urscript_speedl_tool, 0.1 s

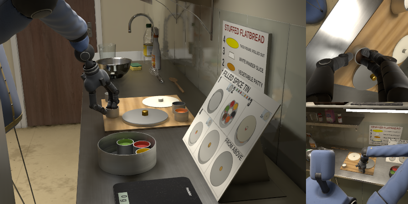R -198 504 1509, 26 93 26, 65 -37 67, 21, tips 0 -22 177, 15 21 178, -15 21 178. Base. Camera 560, 0 30 95, 100 1 0

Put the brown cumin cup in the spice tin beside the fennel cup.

speedl(in_tool([0.000, 0.000, 0.000, 0.00, 0.00, 0.00]), a=5)
rq_move(230)
set_thumb([0.000, 0.055, 0.000])
set_index([0.000, -0.044, 0.000])
set_middle([0.000, -0.042, -0.001])
set_base([0.000, 0.000, 0.00])
